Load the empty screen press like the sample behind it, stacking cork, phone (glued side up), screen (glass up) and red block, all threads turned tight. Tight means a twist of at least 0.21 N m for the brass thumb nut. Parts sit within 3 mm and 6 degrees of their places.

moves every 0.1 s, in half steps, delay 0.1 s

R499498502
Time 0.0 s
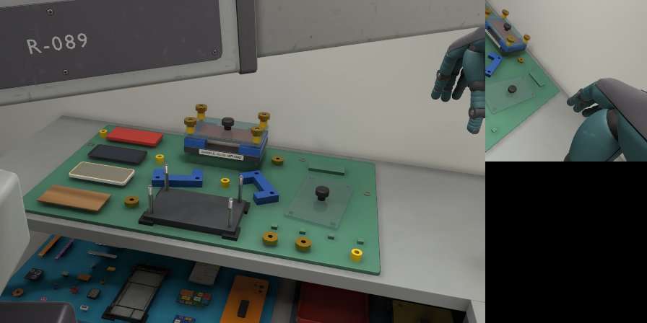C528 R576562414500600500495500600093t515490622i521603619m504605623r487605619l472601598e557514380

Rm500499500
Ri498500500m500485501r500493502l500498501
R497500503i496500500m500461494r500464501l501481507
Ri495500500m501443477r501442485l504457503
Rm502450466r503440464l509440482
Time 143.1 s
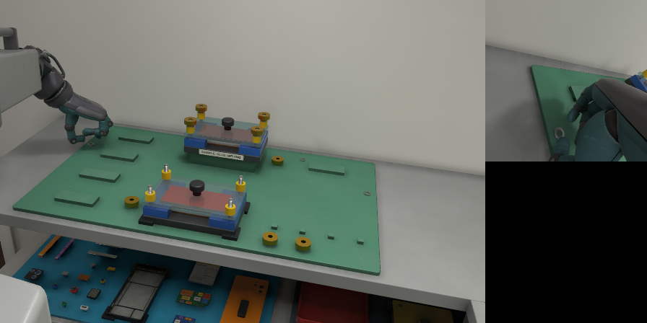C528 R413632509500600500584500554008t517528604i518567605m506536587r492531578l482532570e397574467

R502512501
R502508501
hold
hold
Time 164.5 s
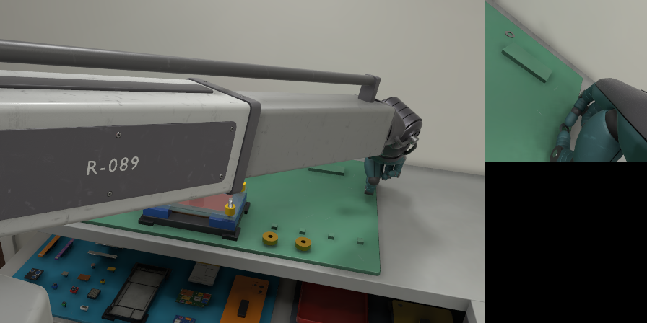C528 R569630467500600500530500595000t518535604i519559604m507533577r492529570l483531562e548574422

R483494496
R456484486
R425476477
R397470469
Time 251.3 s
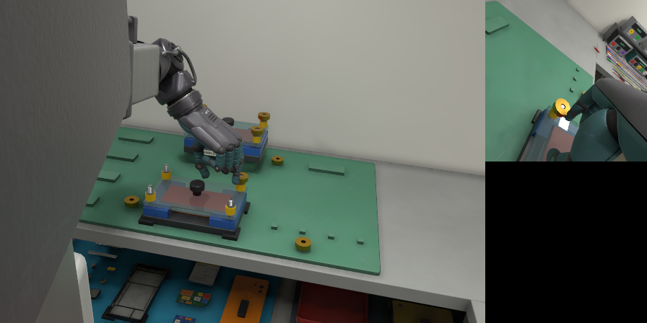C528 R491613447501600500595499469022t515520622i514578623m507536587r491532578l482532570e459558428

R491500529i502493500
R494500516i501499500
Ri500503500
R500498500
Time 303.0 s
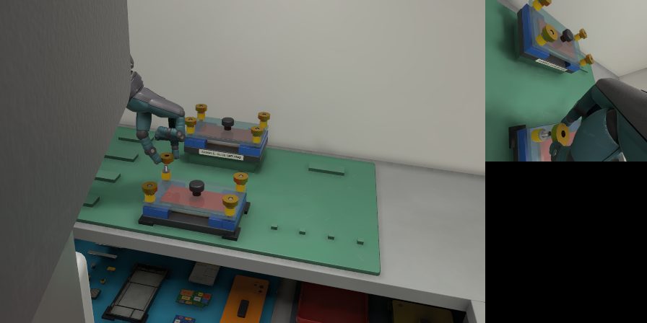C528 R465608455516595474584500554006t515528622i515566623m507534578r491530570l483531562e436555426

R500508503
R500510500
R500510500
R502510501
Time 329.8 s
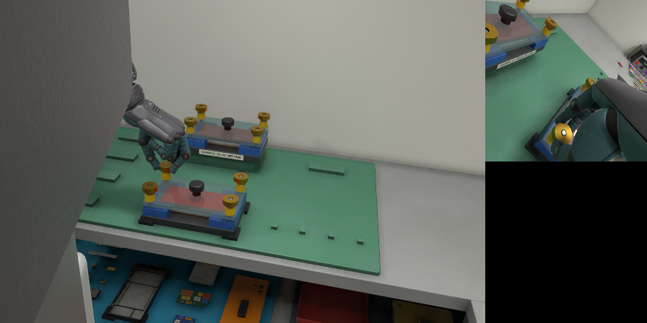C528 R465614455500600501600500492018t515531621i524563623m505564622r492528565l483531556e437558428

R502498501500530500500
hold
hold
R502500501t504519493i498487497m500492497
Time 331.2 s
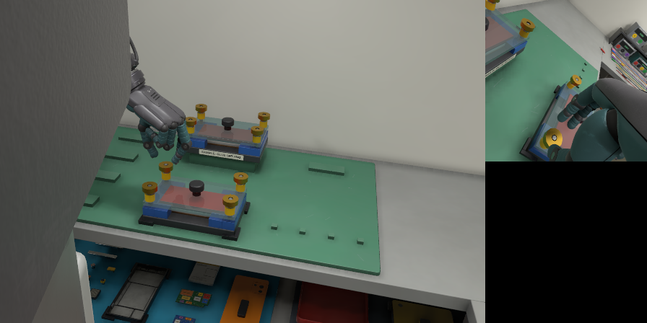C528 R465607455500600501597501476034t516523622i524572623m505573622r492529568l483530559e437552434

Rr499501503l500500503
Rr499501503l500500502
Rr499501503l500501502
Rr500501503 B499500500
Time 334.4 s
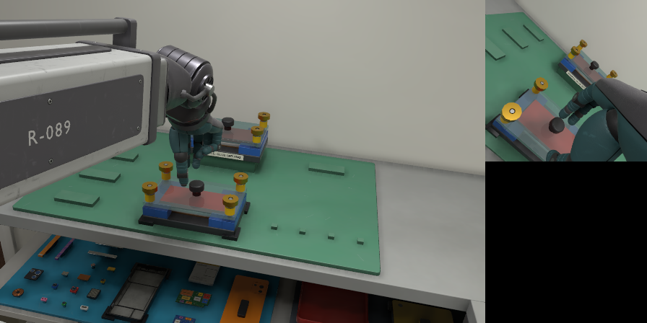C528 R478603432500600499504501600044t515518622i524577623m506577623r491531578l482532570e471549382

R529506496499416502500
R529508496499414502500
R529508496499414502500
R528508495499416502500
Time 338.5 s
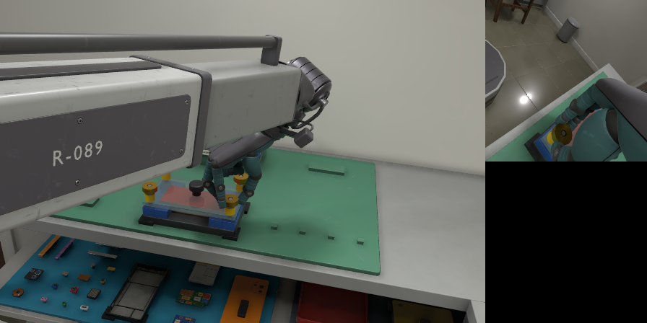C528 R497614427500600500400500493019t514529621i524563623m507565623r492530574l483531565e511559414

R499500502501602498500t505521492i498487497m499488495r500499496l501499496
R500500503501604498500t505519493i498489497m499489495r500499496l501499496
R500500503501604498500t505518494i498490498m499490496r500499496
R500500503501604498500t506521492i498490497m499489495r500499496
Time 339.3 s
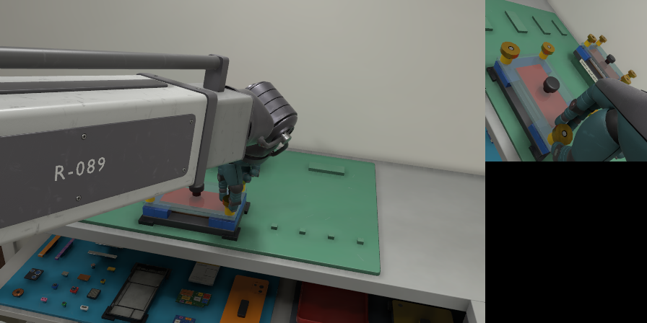C528 R496614428499600498487502599019t513529621i524562623m506565623r492528566l484530557e493558382

R500500500501604498500t507524490i497488496m499486494r500500497
R500500500498604499500t507525490i497486496m499485494
R500500500498606499500t507524490r500501498
R502500501498606499500
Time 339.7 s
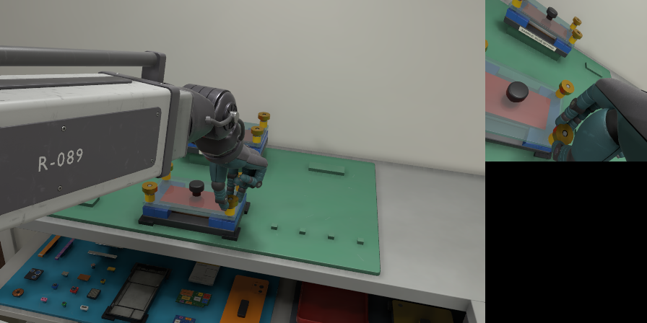C528 R496614428497600500559502581018t514531621i524562623m506565623r492528564l483531556e476557380

R503500500500606497500
R501500498500606497500
R501500498498608499500
R502500501498604499500
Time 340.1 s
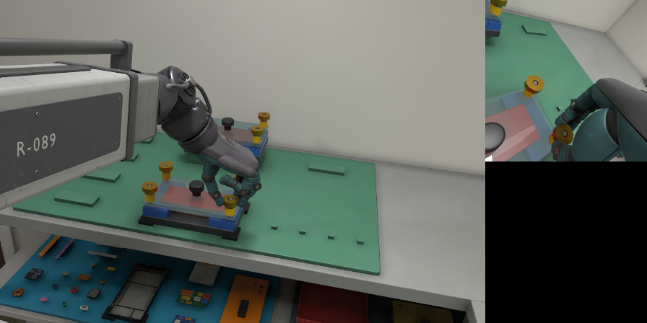C528 R496614428498600503598501518018t514531621i524562623m506566623r492529564l483531556e464558392

R500500500498578499500
R500500500499552502500
R500500500499540502500
R500500500499536502500
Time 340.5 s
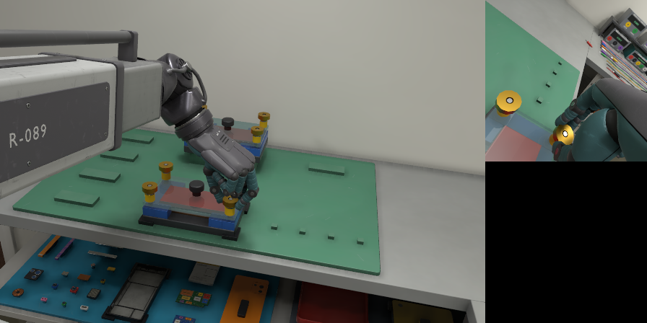C528 R497614428500600503595501470018t513531621i524561623m506566623r492529564l483531556e463558408

R498500499499534502500t509524490m499483492
R500500500500488500500
hold
Rt511524490m500484493
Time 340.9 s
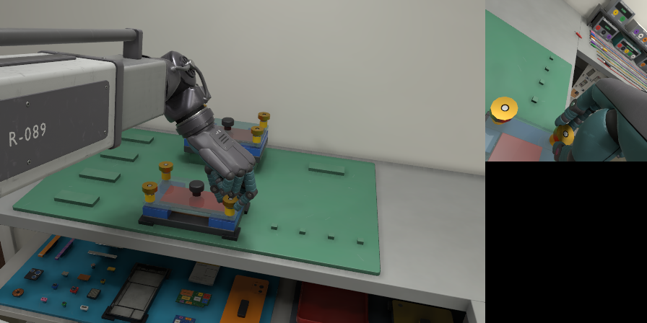C528 R497614428500600503593501462017t513531621i524561623m505565623r492529564l483531556e464558411

hold
Rt508524490m501486494
Rt504513496i499493498m501493497
Rt499500500i500501500m499500500r500500501
Rm499500500r500499500
Rt501499500m499500500r500500499
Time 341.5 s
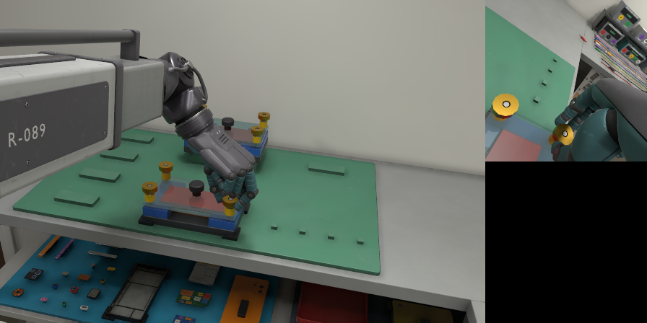C528 R497614428500600503593501463020t513529622i525563623m504566623r492529565l483531556e463558410

Ri499500500m500500499r500500499
Rt501499499i500501500m500501499r500501500
R500494503500490500500t501496500i500506500m501505500r500500501l500500501
R502480507500472500500t501492500i500512500m501509500r500500503l500500506
R502472510500450500500t501490501i499513500m502511501r499501509l499500509
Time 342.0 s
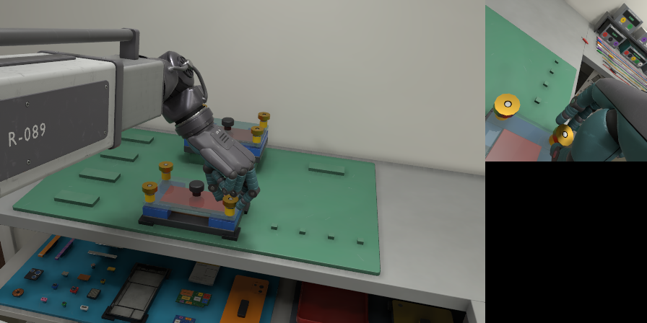C528 R497613428500600503595501468027t514526621i524567623m504570623r492529565l483531557e463558409

R504476514500432500500t500493500i499508500m501506500l500499508
R504482517498420499500t500497500i500503500m501502500r499501506l500501507
R503484518498414499500r500502504l500502504
R503486518500412500500r500501503l500502504
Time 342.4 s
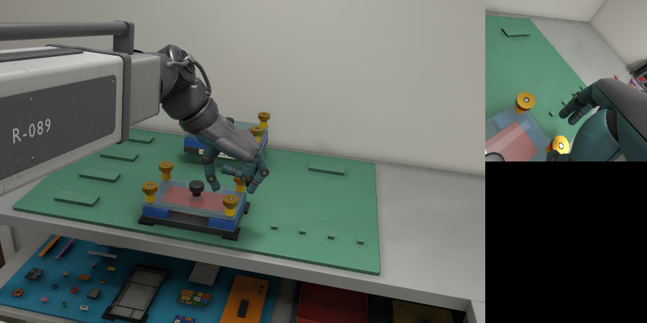C528 R497608431499600501598501518044t515518622i524577623m506578623r492530575l482531566e464553400

R504488517502412501500r500501502
R506490518502414501500l500500503
R506494518501414498500l500500501
R506498518501414498500l500500501
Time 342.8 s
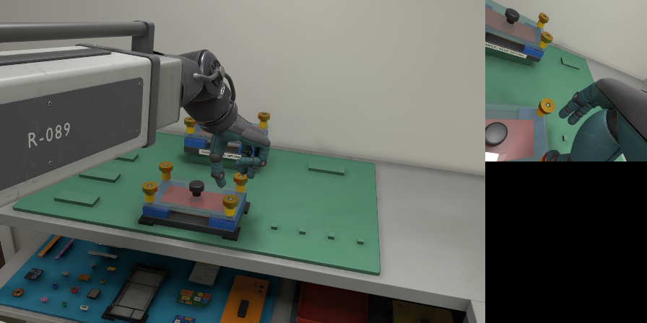C528 R498606435498600500568501573044t515518622i524577623m506578623r492531578l482532570e472551390

R504500520502414501500l500500501
R504502520502412501500
R504502520502412501500
R504504520502412501500
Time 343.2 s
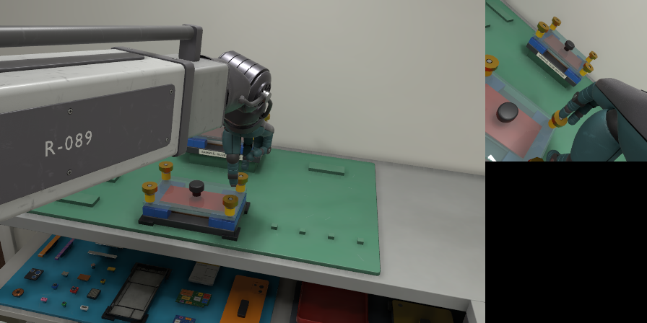C528 R499606438499600499511501599044t515518622i524577623m506578623r492531578l482532570e486551389

R504504520502412501500
R504504520502412501500
R504504520500414503500
R503506518499414502500
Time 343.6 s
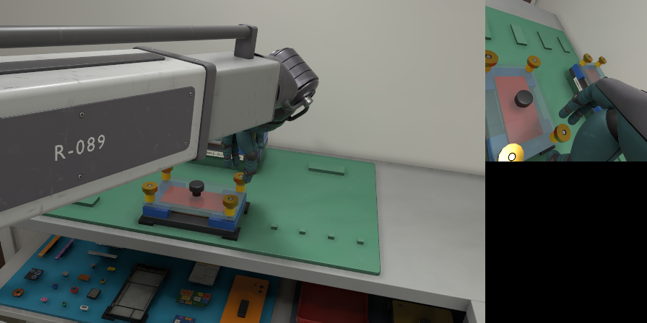C528 R500606442500600500450500587044t515518622i524577623m506578623r492531578l482532570e502552398

R503506518499414502500
R503506518499416502500
R503506518499422502500
R503504515499434502500
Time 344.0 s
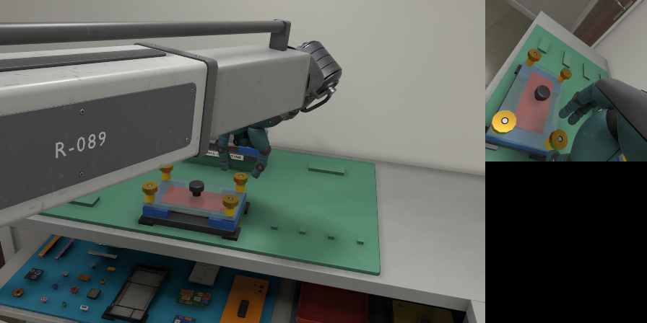C528 R501608445501600500409501542044t515518622i524577623m506578623r492531578l482532570e513553414

R502504513499446502500
R501504508499460502500
R499506507499474502500
R499504504500486500500
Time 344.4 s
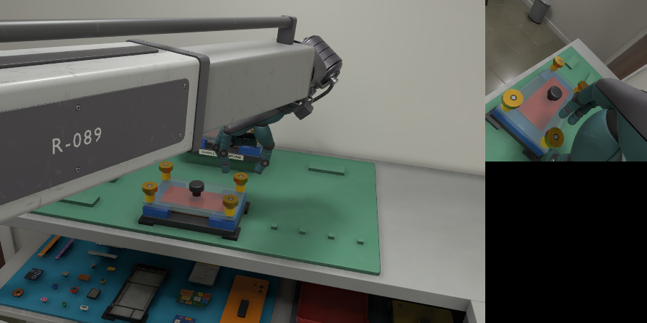C528 R501609447500600500400500507044t515518622i524577623m506578623r492531578l482532570e516554427

R500502503
hold
hold
R497512500t500503500i500496500m500497500
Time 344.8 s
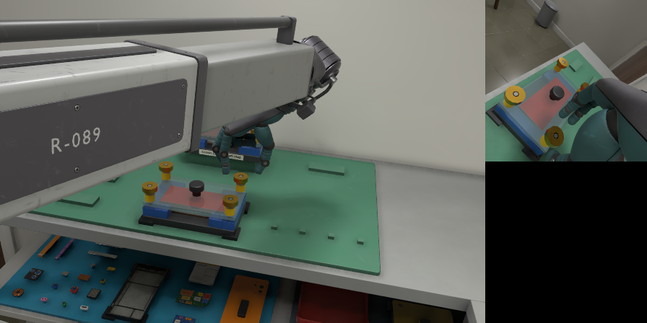C528 R501609448500600500400500503044t515518622i524577623m506578623r492531578l482532570e517555429

R497524500t500505500i500495500m500495500
R500524500i500495500m500495500
R500518500t500504500i500495500m500495500
R500510500498500499500t500503500i500495500m500495500
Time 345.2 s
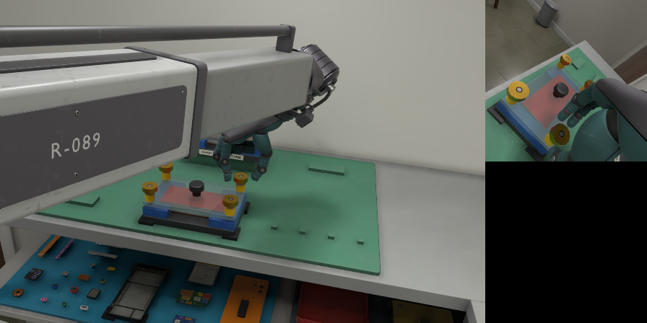C528 R501613447500600500400500503035t515522622i524572623m506573623r492531578l482532570e516558429

Rt500504500i500495500m500495500
R499500502t500504500i500494500m500495500
Rt500504500i500495500m500495500
Rt500504500i500494499m500495500
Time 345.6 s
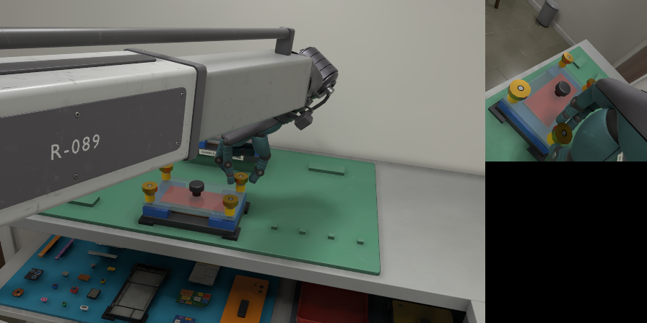C528 R501614447501600500400501503024t515527622i524565623m506567623r492531578l482532570e516559429

Rt500504500i500499500m501500500
Rt500504499i499497500m500497499
Rt501514495i498492498m500492497r500499497l501500498
R502500501500504500500t503523490i498486496m499486494r500499496l501499496
R502500501500520500500t503525490i498485496m499485494r500499496l502499496
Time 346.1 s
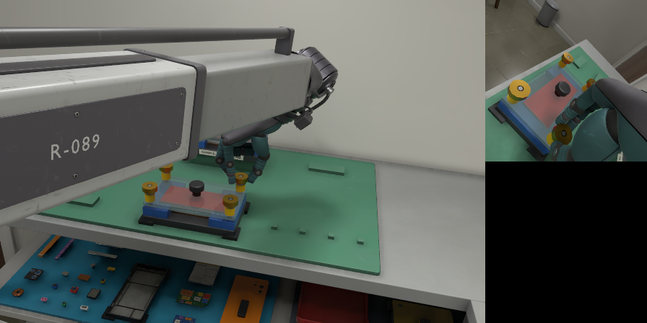C528 R501614447501600500400501504019t515530622i524563623m507565623r492531577l482532569e516559429

R500500500500540500500r500499496l502499496
R499500502500568500500m499485494r500499496l502500496
R499500502500592500500r500499496l501499496
R500500500501604498500t503524490r500499496l501499496
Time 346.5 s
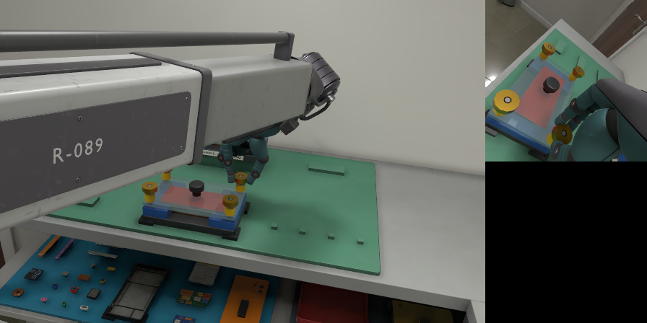C528 R501614447500600499408501540018t515530622i525562623m506564623r492530572l484531563e515559422

R502500501501606498500m500487494r500499496l500499496
R502500501501604498500r500499496
R500500500501604498500r500499496l500501498
R500500500501606498500r500500496
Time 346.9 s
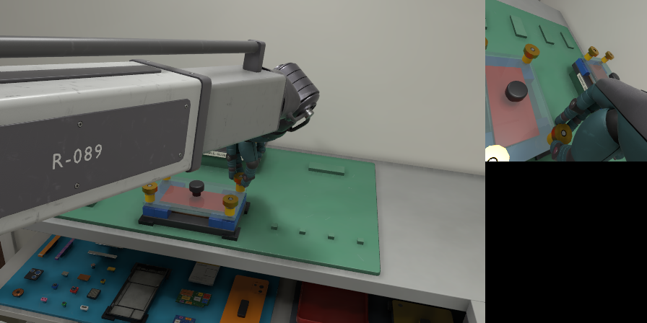C528 R501614447500600499462501593018t515530622i525563623m506565623r492528568l483530559e504558405

R500500500500604497500
R500500500500604497500
R500500500500604497500m499486494r500500497l500500499
R500500500501604498500
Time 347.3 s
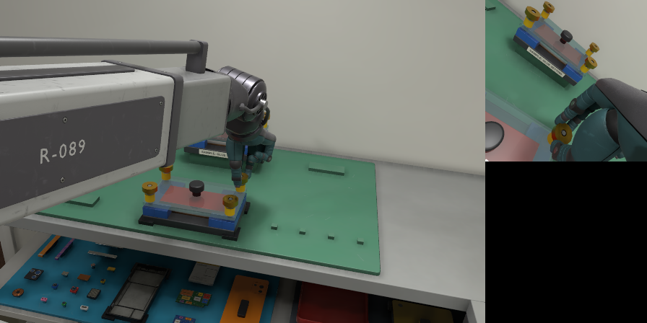C528 R501614447499600499537501593018t515531621i525563623m506565623r492529566l483531557e486558399

R500500500501600498500
R502500501498582499500
R502498501498562499500
R500498500500552500500
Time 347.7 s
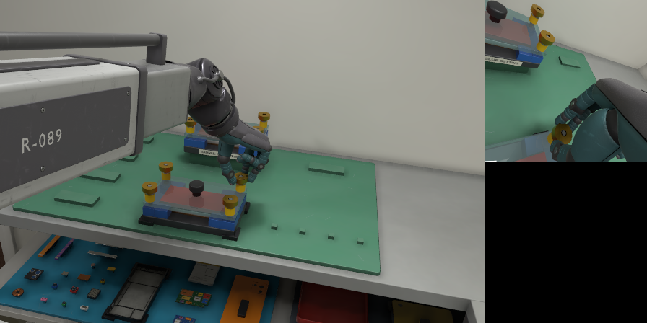C528 R501614448499600500586501552018t515530622i525562623m506564623r492528564l483531556e473558406

R500500500500548500500
R500498500500548500500
R500498500498548499500
R502498501498546499500
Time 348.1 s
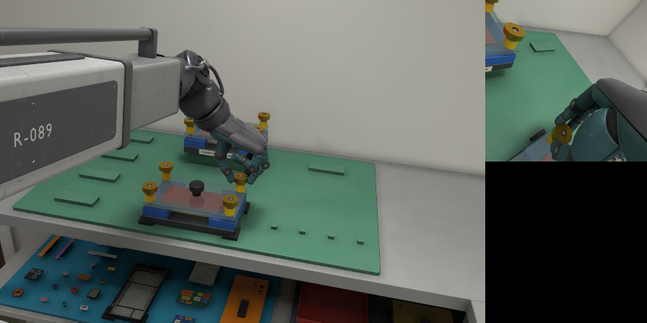C528 R501614448499600501598501518018t515530622i525562623m506564623r492528564l483531556e468558414

R500498500500546500500
R500498500500548500500
R500498500500548500500
R500498500499546502500
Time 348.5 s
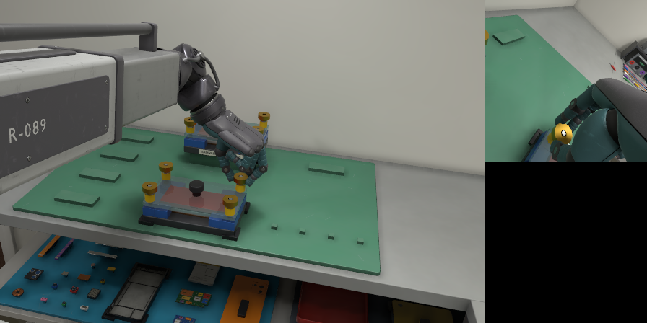C528 R501614448500600502599500483018t515530622i525562623m506564623r492528564l483531556e467559423

R500498500499546502500
R500498500500548500500
R500498500498544499500
R500498500498528499500
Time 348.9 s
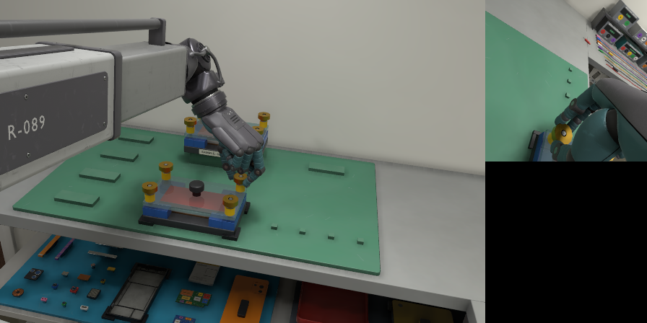C528 R501614448500600502587501450018t515530622i525562623m506564623r492528564l483531556e469559432

hold
hold
R500500500t502518493i497489497m500490496
Rt501506498i499496499m500497499
Rt500499500i500501500m500501500r500500501
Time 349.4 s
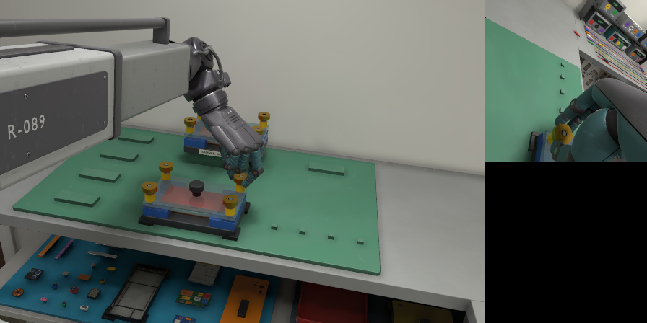C528 R501614448501600501583500444018t515530622i525562623m506565623r492528564l483531556e470559436

R500498500r500499500
Ri500501500m500501500r500500499
R497496500500496500500t500500499r500500499
R491478498500482500500t500498500i500503500m500503500
R483460496499466502500t500494500i500508500m500506500r500500503l500500503
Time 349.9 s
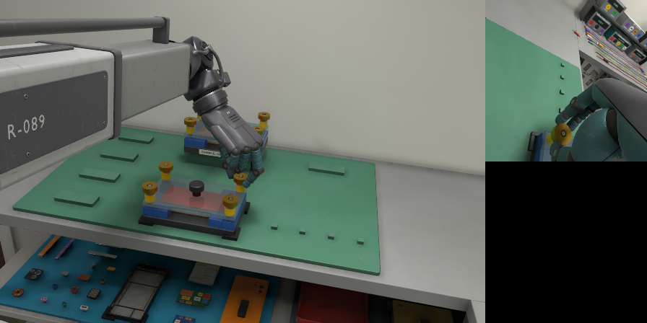C528 R501614448501600501583500444023t515528622i525565623m506567623r492528564l483531556e469559436

R471460491499442502500t500491500i499511499m500509500r499501506l500500508
R462472489502424501500t500492500i499510500m500508500r499500506l500500506
R459484486502416501500i499505500r499502508l499501509
R458492488500414500500
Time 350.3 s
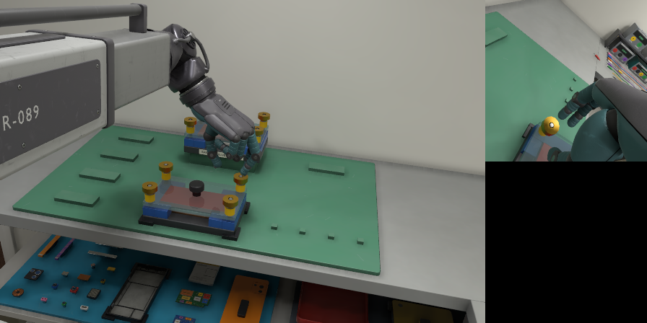C528 R495606446500600501598501481040t515520621i524576623m506576623r492529570l483530562e462552423

R458498488500414500500m501500500r500502505
R458500488502414501500l500501502
R458502488502414501500r500501502l500501502
R458502488503414500500l500501503
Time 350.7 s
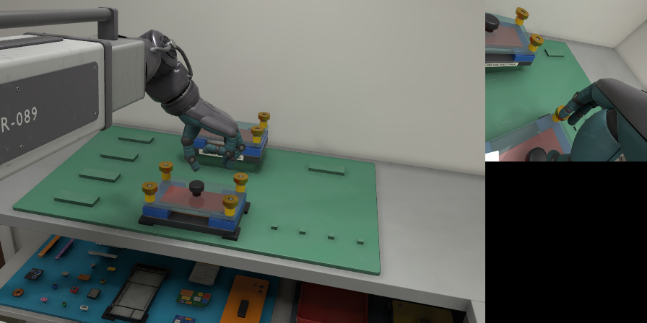C528 R486605443499600500591501542044t515518622i524577623m506577623r491531577l482531568e458551404

R458504488502414501500
R458504488502414501500
R459504489502414501500
R459506489502412501500
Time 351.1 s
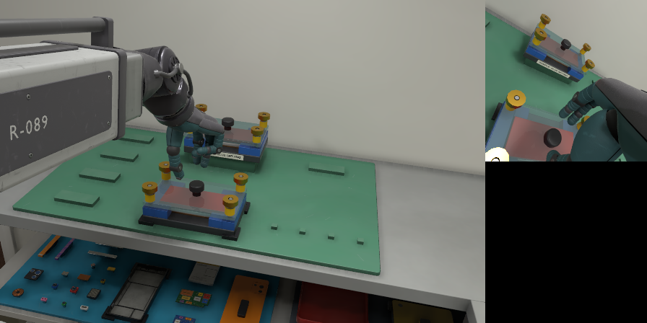C528 R477606440499600500548501588044t515518622i524577623m507577623r491531578l482532570e461551390

R459508489502412501500
R459508489500414503500
R462506492500422503500
R467506493500430503500
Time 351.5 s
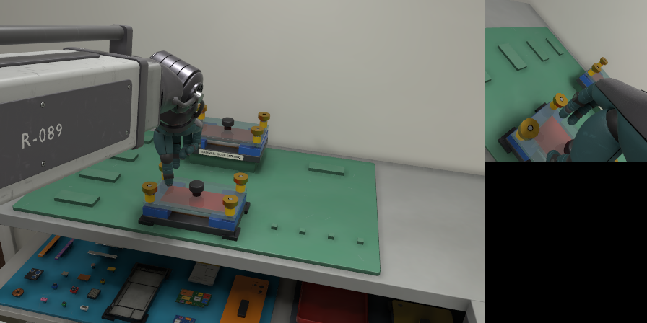C528 R468607437500600500487500599044t515518622i524577623m507577623r491531578l482532570e467552387

R471506494500440503500
R477506496499452502500
R484508497499466502500
R490508499499480502500
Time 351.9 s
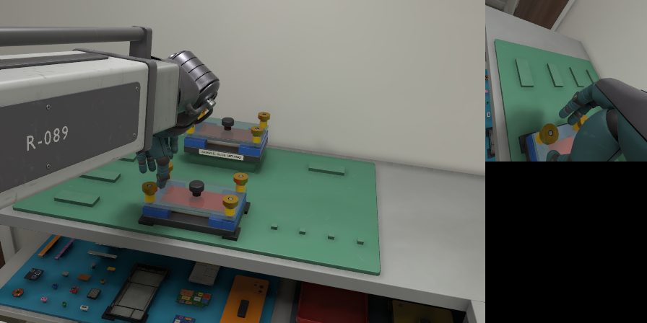C528 R462608435500600500446500584044t515518622i524577623m507577623r491531578l482532570e471553391

R496506499499490502500
hold
hold
R500500503
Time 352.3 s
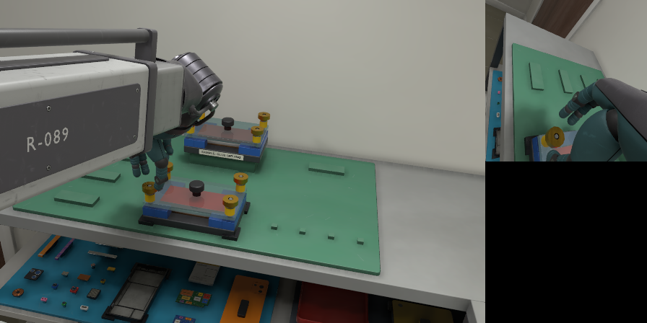C528 R461609435500600500438500578044t515518622i524577623m507577623r491531578l482532570e472554393

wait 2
R500512503500502500500t500503500i500496500m500496500
R499524504t500504500i500495500m500495500
R499526504500502500500t500504500i500495500m500495500
R500518503t500503500i500495500m500495500
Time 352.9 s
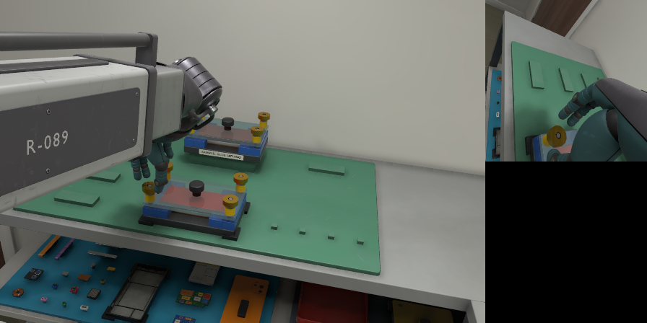C528 R460611435500600500438500579039t515520622i524574623m507574623r491531578l482532570e472556393

R502510501t500503500i500495500m500495500
Rt500503500i500495500m500495500
Rt500504500i500495500m500495500
Rt500504500i500495500m500495500
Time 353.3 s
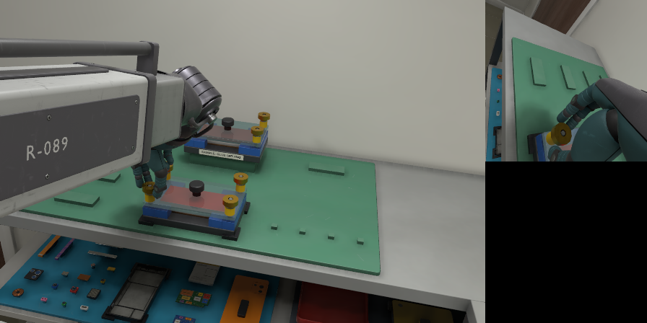C528 R461614435500600500439500579029t515524622i524568623m507568623r491531578l482532570e472558393

Rt500504501i500495500m500495500
Rt500504501i500499500m500499500
Rt500505500
Rt501506498i499495499m499495498r500500499l501500500
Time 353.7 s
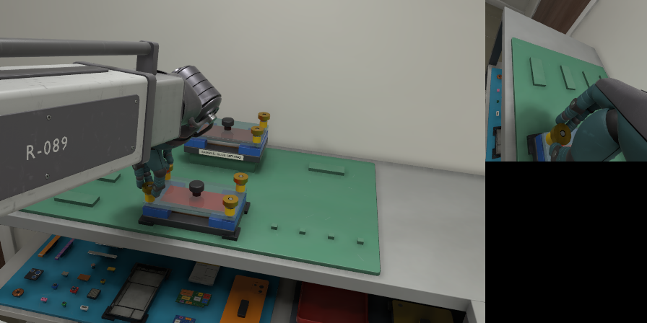C528 R460614436500600500439500579022t515528623i524565623m507565624r491531578l482532570e472558393

Rt502515494i498489498m499489496r500499496l501499497
Rt503524490i498483496m499484494l502499496
Rt503525489m499485493r500499496
R500500500500512500500t503525489r500499496l502500496
R500500500500532500500m500487494r500499496l501499496
R500500500498558499500t503522492i497488497m501490496r500499496l501499496
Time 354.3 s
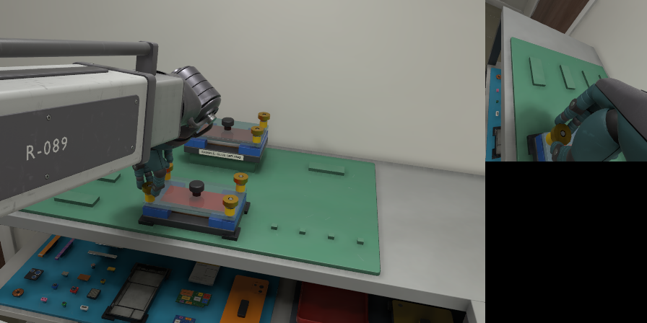C528 R460614436500600500441500581018t514529622i525563623m505562623r492530574l483531566e471558393

R501500498498584499500t504525490i497487496m500488495r500499496l501499496
R501500498498600499500t506526489i497486496m499487494r500499496l501500497
R501500498501606498500r500499496l501500497
R500500500501606498500i496484496r500499496
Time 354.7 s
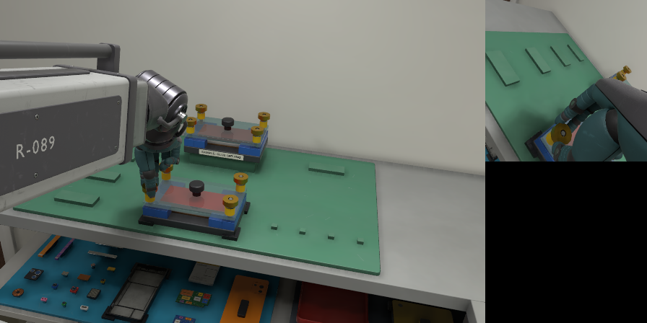C528 R461614435499600499493501600018t513530621i525563623m506563623r492529570l484530560e460557386

R499500502501604498500
R499500502500604500500t505524490r500500496l500501499
R500500503501606498500
R502498501500594497500
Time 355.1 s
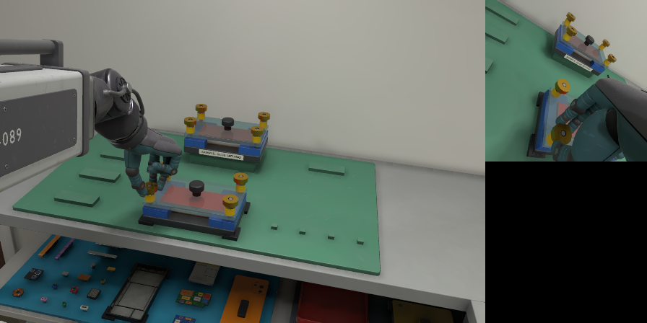C528 R460614435498600500564501577018t514530621i523564623m505562623r492528567l484530558e444557388

R499498502500570497500
R499498502498554499500
R502498501500548500500
R500498503500548500500
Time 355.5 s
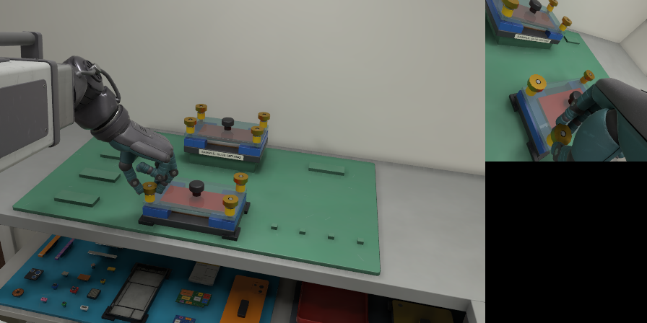C528 R461614435499600501595500532018t514529621i523563623m505562623r492528565l483531557e435558398

R499498502500548500500
R499498502497548500500
R499498502497548500500
R500498503500548500500
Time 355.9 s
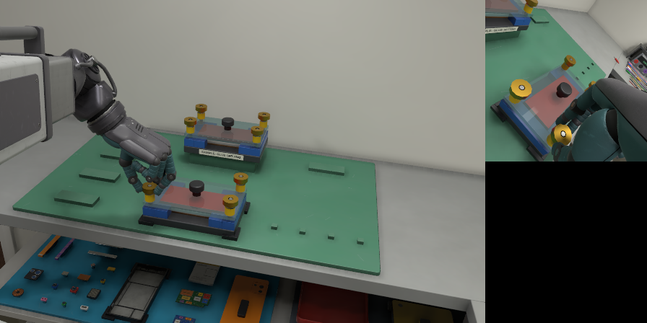C528 R461614435500600502600500502018t513529621i523563623m505562623r492528565l483531557e433558407

R502498501500548500500
R500498500500550500500t508526489i498486496m500487495r500501498
R499498502499550502500
R500498503499536502500
